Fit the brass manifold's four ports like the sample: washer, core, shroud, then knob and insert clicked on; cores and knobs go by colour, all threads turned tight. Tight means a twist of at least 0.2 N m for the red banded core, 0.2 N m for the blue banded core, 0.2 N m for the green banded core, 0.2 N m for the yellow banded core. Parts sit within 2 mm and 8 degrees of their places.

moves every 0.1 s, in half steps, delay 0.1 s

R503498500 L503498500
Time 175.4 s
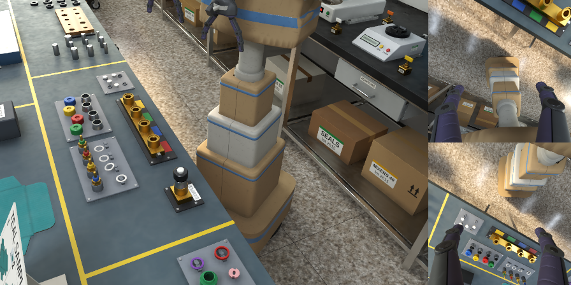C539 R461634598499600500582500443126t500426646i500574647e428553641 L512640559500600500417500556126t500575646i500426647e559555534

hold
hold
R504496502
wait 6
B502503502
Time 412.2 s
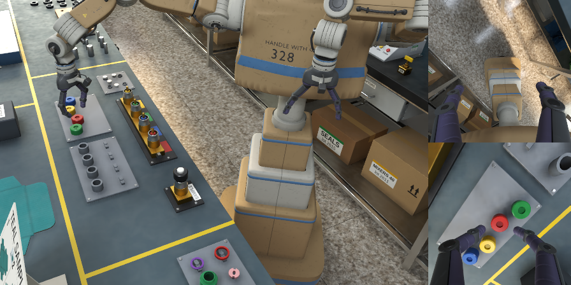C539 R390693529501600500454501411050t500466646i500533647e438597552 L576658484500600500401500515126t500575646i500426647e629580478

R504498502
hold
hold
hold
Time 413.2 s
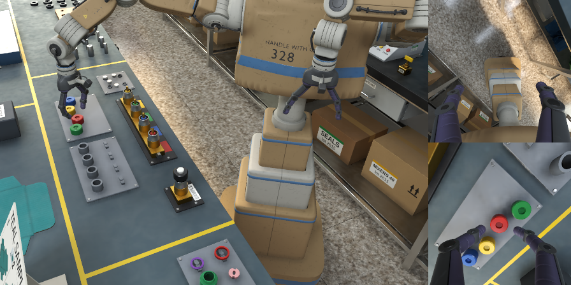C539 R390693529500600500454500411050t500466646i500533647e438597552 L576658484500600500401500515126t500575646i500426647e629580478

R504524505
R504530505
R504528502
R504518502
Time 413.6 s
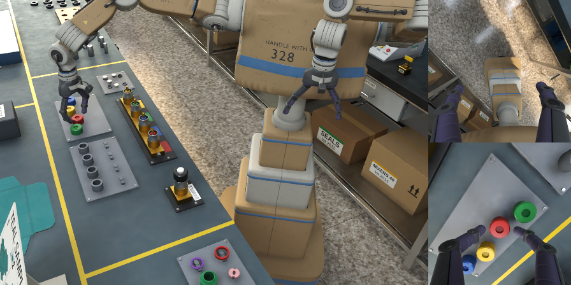C539 R390700529500600500454500411050t500466646i500533647e437601551 L576658484500600500401500515126t500575646i500426647e629580478

R504508502
hold
R505498504
hold
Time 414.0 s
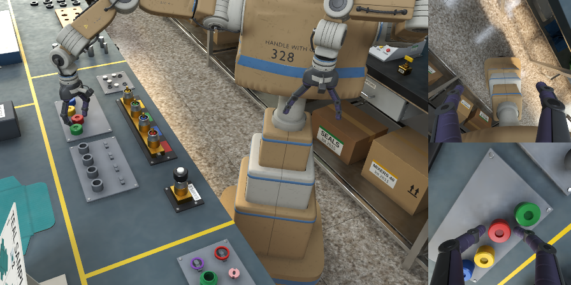C539 R390702529500600500454500411050t500466646i500533647e437603551 L576658484500600500401500515126t500575646i500426647e629580478

hold
Rt500505500i500495500
hold
Rt500505500i500494500
Rt500505500i500494500
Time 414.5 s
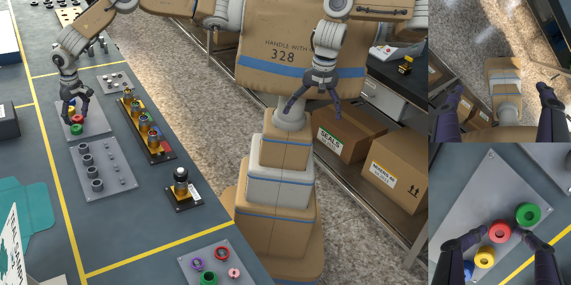C539 R390702529500600500454500411041t500471646i500529647e437603551 L576658484500600500401500515126t500575646i500426647e629580478

Rt500505500i500494500
Rt500505500i500494500
Rt500504499i500494498
Rt500510497i500484495
Rt500516494i500476490
Rt500517494i500475491
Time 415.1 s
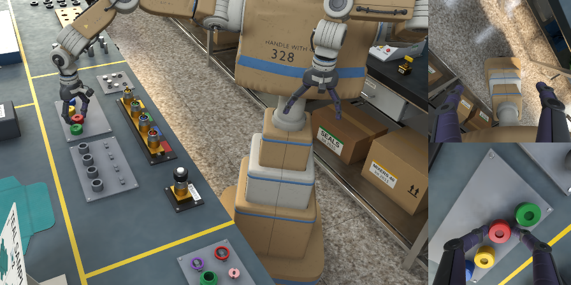C539 R390702529500600500454500411034t500474646i500525646e437603551 L576658484500600500401500515126t500575646i500426647e629580478

R504492502t500518494i500475491
R504482502t500517494
R505472504
R514460499500496500500
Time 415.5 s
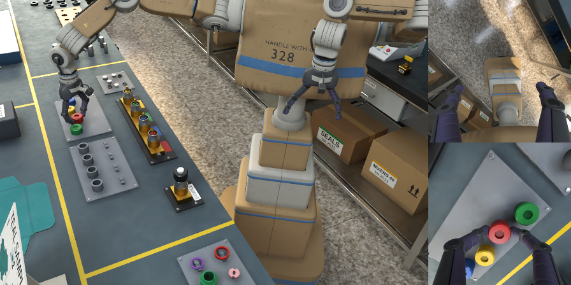C539 R390700529500600500454500411033t500475646i500525646e437602551 L576658484500600500401500515126t500575646i500426647e629580478

R530450490500490500500
R553446478500486500500e514448509
R575446470500484500500e520440510
R591450465500484500500
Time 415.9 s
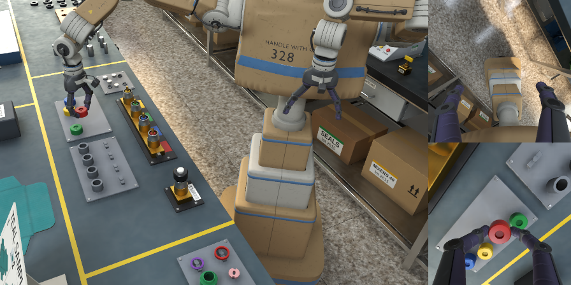C539 R398690525500600500462500408033t500475646i500525646e439593555 L576658484500600500401500515126t500575646i500426647e629580478

R601454458502484499500
R607460453500482497500
R610466451500482497500
R610470451500482497500e519470479
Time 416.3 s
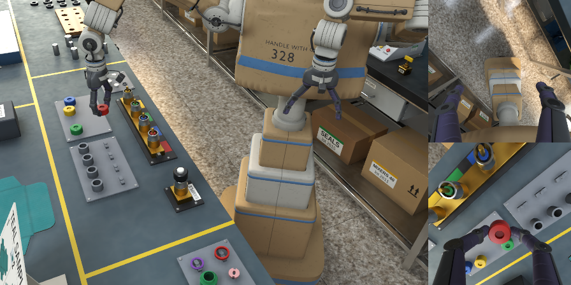C539 R423680514499600500476500403033t500475646i500525646e445580557 L576658484500600500401500515126t500575646i500426647e629580478

R612472450500482497500e521472467
R612476450499482498500e520476460
R607482453499482498500
R596488459500482497500
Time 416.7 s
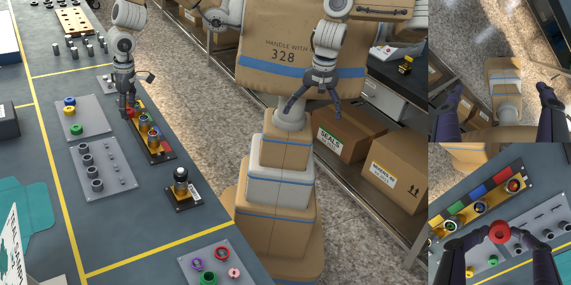C539 R446675502499600500489500401033t500475646i500525646e450574549 L576658484500600500401500515126t500575646i500426647e628580478

R581494465500482497500
R560500473499484496500
R538506484498488497500
R521508495499494498500
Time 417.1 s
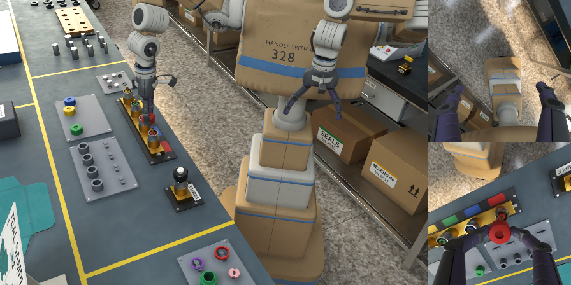C539 R458675496500600500500500400033t500475646i500525646e453572543 L576658484500600500401500515126t500575646i500426647e628580478

R509506498
R503504500
hold
hold
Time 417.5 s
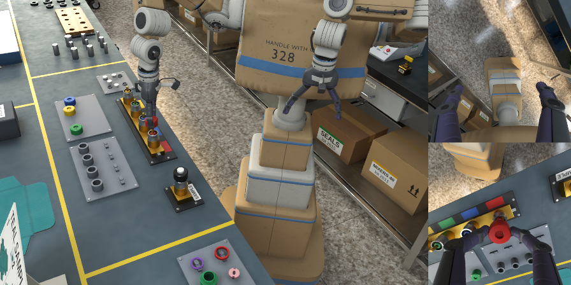C539 R459677496500600500502500400033t500475646i500525646e453573540 L576658484500600500401500515126t500575646i500426647e628580478

hold
hold
hold
R501496502
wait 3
R504508502t500526489i500463482
R507518502t500535482i500451470
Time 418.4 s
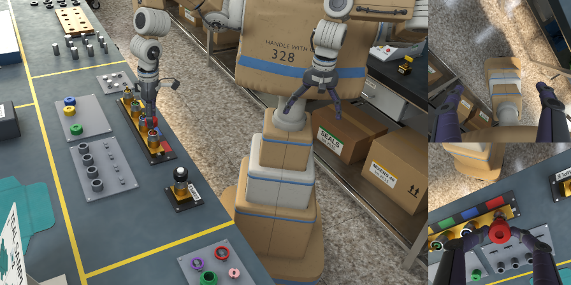C539 R459678496501600500502500400033t500475646i500524646e453573540 L576658484500600500401500515126t500575646i500426647e628580478

R507520502t500536481i500450469
R504518502500502500500t500535482
R502518503
R501516502
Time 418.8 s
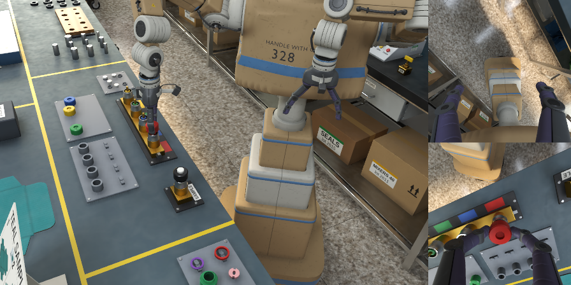C539 R460683496501600500501500400031t500477645i500524646e452575538 L576658484500600500401500515126t500575646i500426647e628580478

R501516502498502501500
R501520502
R501524502
R498522501503502500500
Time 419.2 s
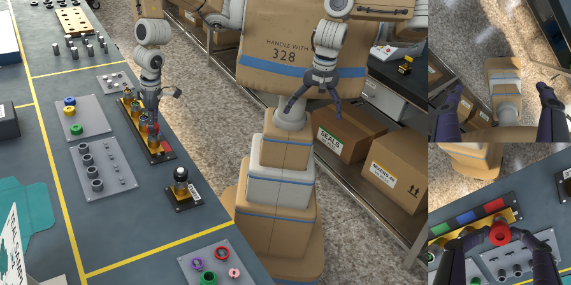C539 R460685496500600499500499400030t500477645i500523645e451577536 L576658485500600500401500515126t500575646i500426647e628580478

R497518502
R497516502500502500500
R495506504i500452472
R496496505500502500500
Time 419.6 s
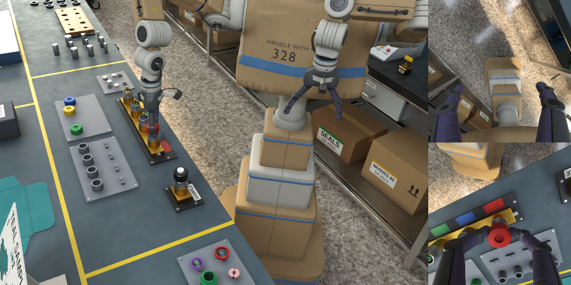C539 R460685495500600500499500400030t500476645i500523644e451577536 L576658484500600500401500515126t500575646i500426647e628580478

R498492504
R497490502500502500500
R497490502
hold
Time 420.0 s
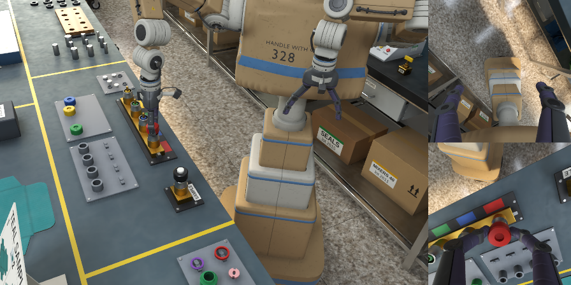C539 R460684496501600500498500400030t500476645i500523645e451577537 L576658484500600500401500515126t500575646i500426647e628580478

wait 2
R497494502t500519493i500472489
Rt500499500i500499500
R497496502501502502500t500498500i500502500
R498496504t500496500i500504500
R500494503t500494500i500507500
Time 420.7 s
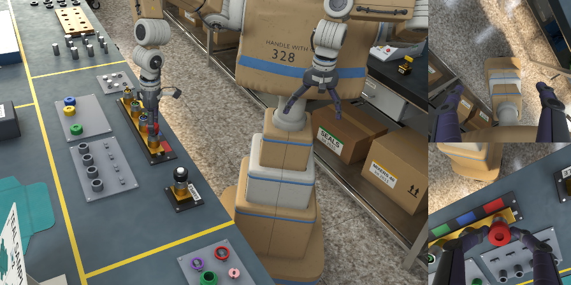C539 R460684496501600500498500400036t500473645i500526646e451577537 L576658484500600500401500515126t500575646i500426647e628580478

R500492503t500492500i500507500
R502486503t500495501i500506501
R504482502i500503501
R503476500
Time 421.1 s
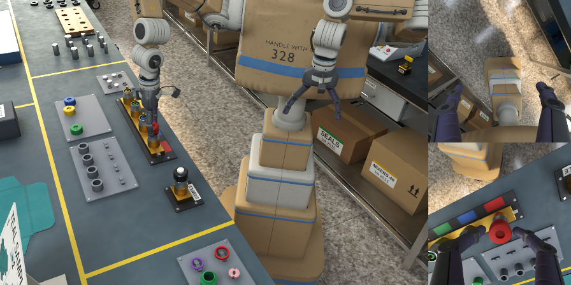C539 R460683496500600500497500400049t500467645i500532646e451576538 L576658484500600500401500515126t500575646i500426647e628580478

R500472503
R485470513500502500500
R467472527500504500500
R447480542500506500500e488498548
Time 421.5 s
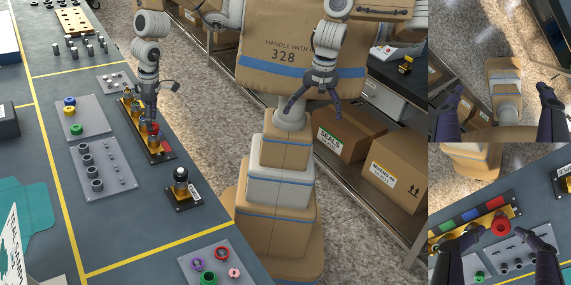C539 R457677498500600500496500400051t500466646i500534647e451574544 L576658484500600500401500515126t500575646i500426647e628580478

R429488555501506502500
R416494565501508502500
R408500571501508502500
R404504571501508502500e491512549
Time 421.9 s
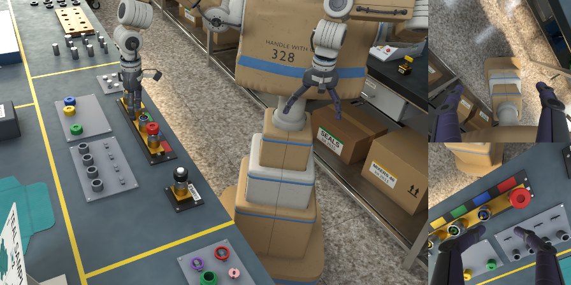C539 R443676508501600500492500400051t500466646i500534647e448575555 L576658484500600500401500515126t500575646i500426647e628580478

R402504573500508503500e496508538
R403506574500508503500
R406510572501506502500
R404512571502506503500
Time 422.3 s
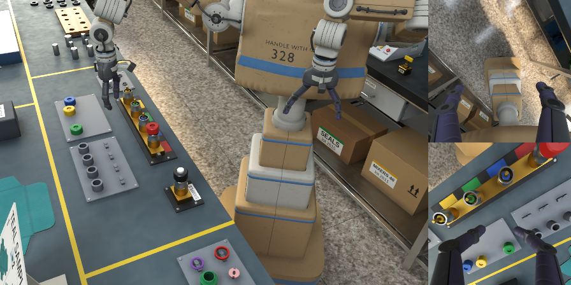C539 R422677523501600499486499401051t500466646i500534647e447577565 L576658484500600500401500515126t500575646i500426647e629580478

R405514570502508503500
R406516572500508503500
R404518571500508503500
R407520569502508503500
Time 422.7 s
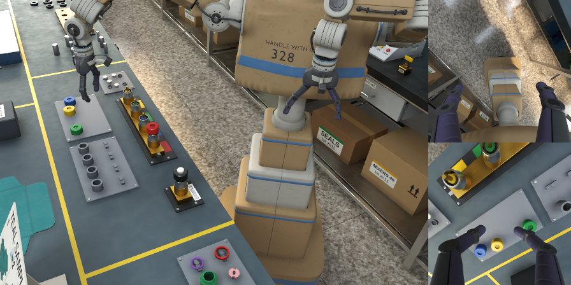C539 R398682541501600499480499402051t500466646i500534647e442586566 L576658484500600500401500515126t500575646i500426647e629580478

R412524565502506503500
R424526556500506503500
R439524545500508503500
R463522530
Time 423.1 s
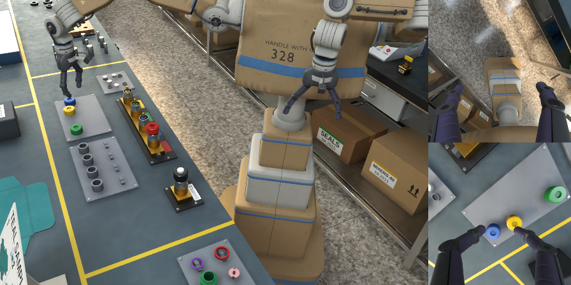C539 R380688554501600499475500403051t500466646i500534647e437601560 L576658484500600500401500515126t500575646i500426647e629580478

R480522520501504502500
R493516510
R502510506500502503500
R504502502
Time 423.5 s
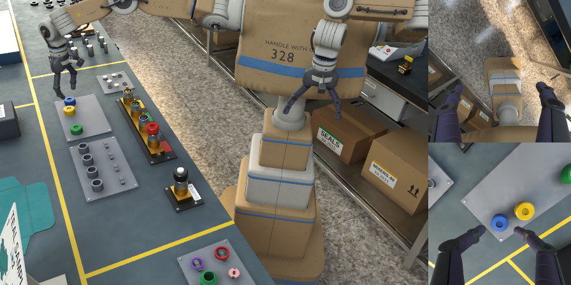C539 R375693558501600500472500404051t500466646i500534647e436607559 L576658484500600500401500515126t500575646i500426647e629580478

hold
hold
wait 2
R507496502
R510496503
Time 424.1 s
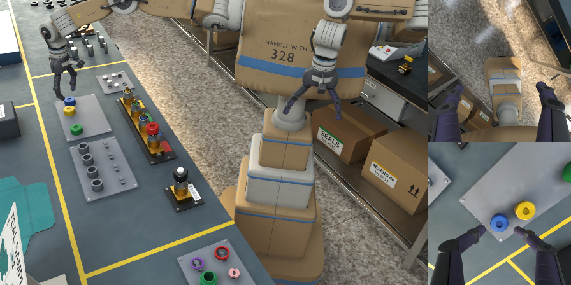C539 R375693557500600500472500404051t500466646i500534647e436607559 L576658484500600500401500515126t500575646i500426647e629580478

hold
hold
hold
R505508504
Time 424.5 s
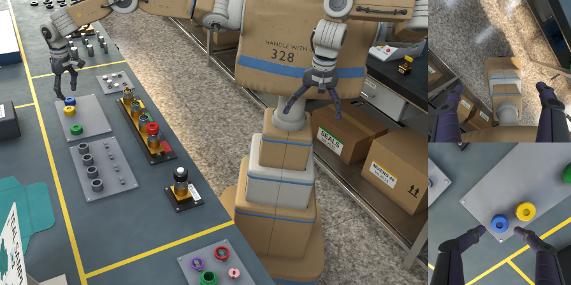C539 R376694557500600500472500404051t500466646i500534647e436607559 L576658484500600500401500515126t500575646i500426647e629580478

R505522504
R507528502
R506526501500500500500
R506518501
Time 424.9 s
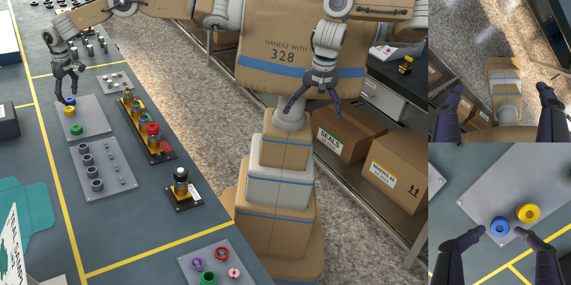C539 R376698558500600500472500404051t500466646i500534647e436610559 L576658484500600500401500515126t500575646i500426647e629580478

R505508504
R504500502
hold
hold
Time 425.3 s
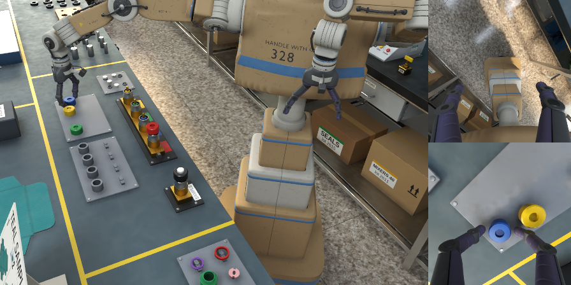C539 R376702557500600500472500404051t500466646i500534647e435612559 L576658484500600500401500515126t500575646i500426647e629580478

hold
Rt500505500i500495500
hold
Rt500505500i500495500
Rt500505500i500494500
Rt500505500i500494500
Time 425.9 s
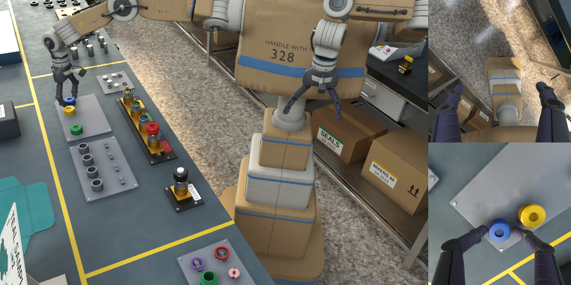C539 R375702557500600500472500404041t500471646i500529647e435612559 L576658484500600500401500515126t500575646i500426647e629580478

Rt500505500i500494500
Rt500503499i500495498
R507496502t500509497i500486495
Rt500515495i500477492
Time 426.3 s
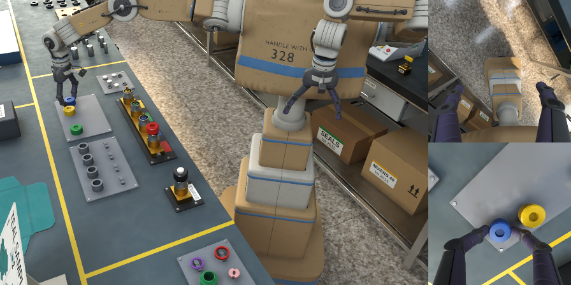C539 R375702557500600500472500404036t500474646i500526647e435612559 L576658484500600500401500515126t500575646i500426647e629580478

Rt500517494i500476491
R507488502t500517494i500476491
R507476502
R515466497
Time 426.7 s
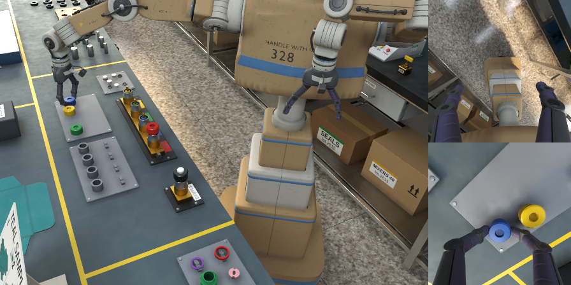C539 R376701557500600500471500404033t500475646i500525646e436611559 L576658484500600500401500515126t500575646i500426647e629580478

R532458489498498501500
R552452479e511428522
R573452468500498500500e520414530
R593454461502498499500
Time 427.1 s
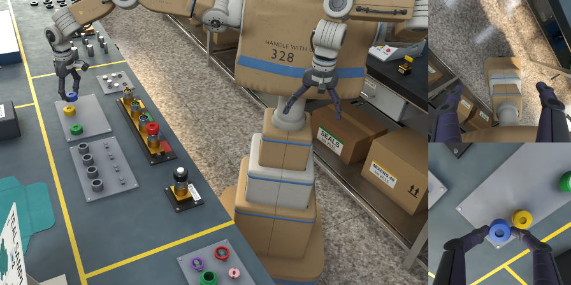C539 R383692553500600499473499404033t500475646i500525646e439596565 L576658484500600500401500515126t500575646i500426647e629580478

R608456450502496499500
R613460444500496497500
R615464440499496498500
R615466437499496498500
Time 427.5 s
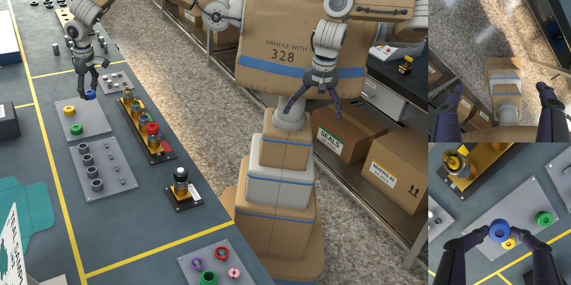C539 R405684541499600500475500403033t500475646i500525646e445582572 L576658484500600500401500515126t500575646i500426647e629580478

R617468436500496497500e516470495
R618470438500496497500
R618474438500496497500
R607480443498496497500
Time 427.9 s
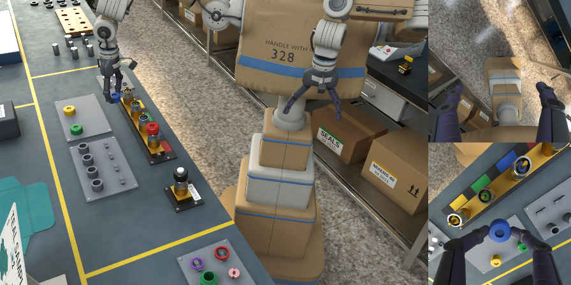C539 R427678529499600500478500402033t500475646i500525646e448577571 L576658484500600500401500515126t500575646i500426647e629580478

R593486451498496497500
R573492461499496496500
R553500471
R534506482499498498500
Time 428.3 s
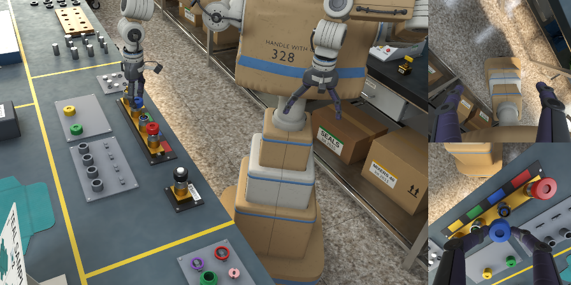C539 R446675518499600500481500402033t500475646i500525646e448576566 L576658484500600500401500515126t500575646i500426647e628580478

R515508494
R506506501
R504500502499500498500
hold
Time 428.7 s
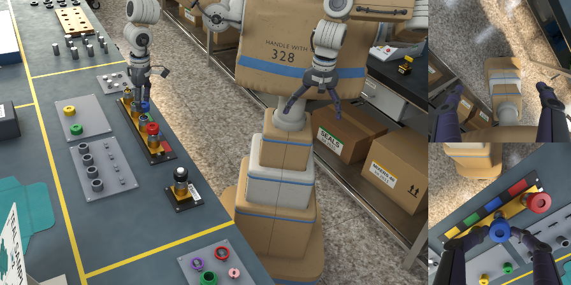C539 R450677516500600500482500402033t500475646i500525646e447577563 L576658484500600500401500515126t500575646i500426647e628580478

hold
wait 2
R501498502
R498498501
hold
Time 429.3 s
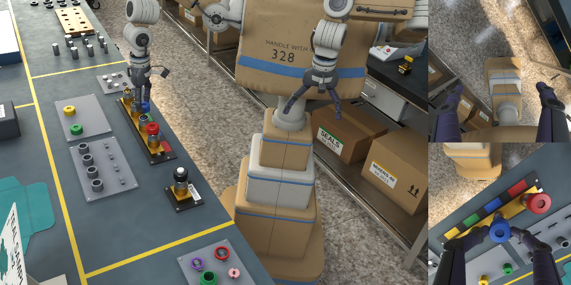C539 R450678516500600500482500402033t500475646i500525646e447578563 L576658484500600500401500515126t500575646i500426647e629580478

hold
hold
R502504503t500520492i500471488
R500512503501500502500t500531485i500456476e497504485
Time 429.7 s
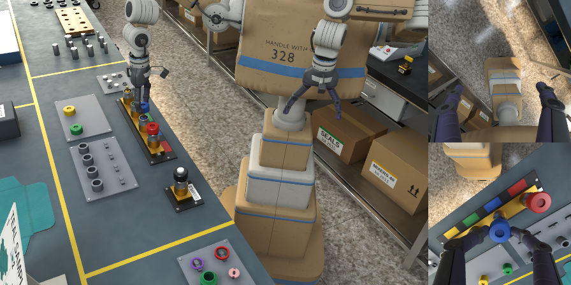C539 R450678516500600499482500402033t500475646i500525646e447578563 L576658484500600500401500515126t500575646i500426647e629580478

R500516503t500535482i500451471e495506484
R503516500500502500500t500535482i500451470
R504518502
R502516503i500450470
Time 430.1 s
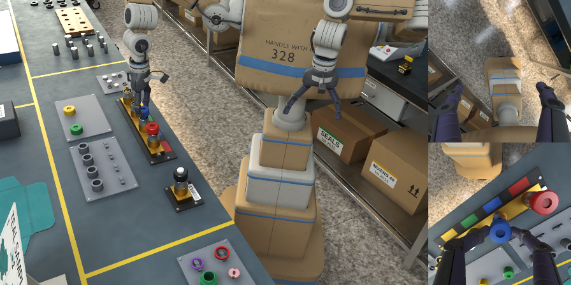C539 R450683516500600500481500402032t500477645i500525646e445580560 L576658484500600500401500515126t500575646i500426647e629580478

R502516503500502500500
R502520503
R501522502500502500500
R501520502
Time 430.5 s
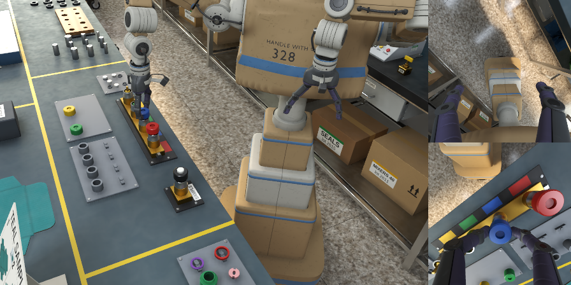C539 R450684516499600500480500402031t500477644i500524645e444581560 L576658485500600500401500515126t500575646i500426647e628580478

R502520503
R502518503502502499500
R502510503
R502500503500502500500
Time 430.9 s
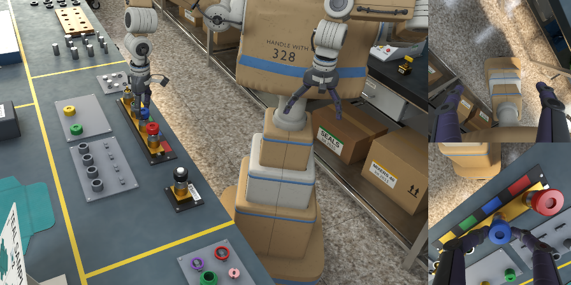C539 R450684516499600500479500402031t500476644i500524645e444581559 L576658484500600500401500515126t500575646i500426647e628580478

R502496503499502498500
R502494503
R504494502500502500500
hold
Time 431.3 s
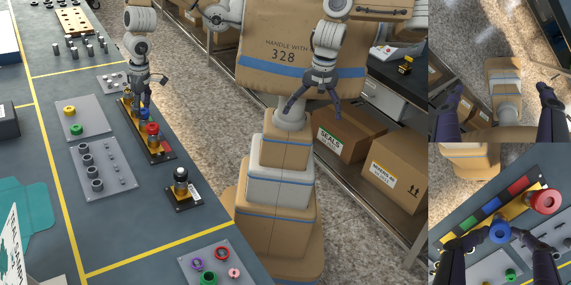C539 R450683516500600500478500402031t500476645i500524645e445581560 L576658484500600500401500515126t500575646i500426647e628580478

hold
R502494503
R502492503
hold
hold
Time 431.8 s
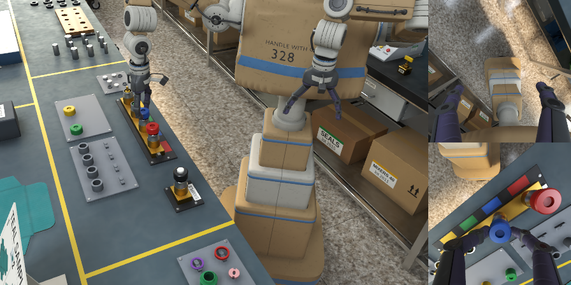C539 R450683516500600500478500403032t500476645i500524646e445581561 L576658484500600500401500515126t500575646i500426647e629580478

Rt500519493i500472489
R504494502t500499500i500499500
Rt500498500i500502500
Rt500496500i500504500
Rt500494500i500506500
R501496502t500493501i500506500
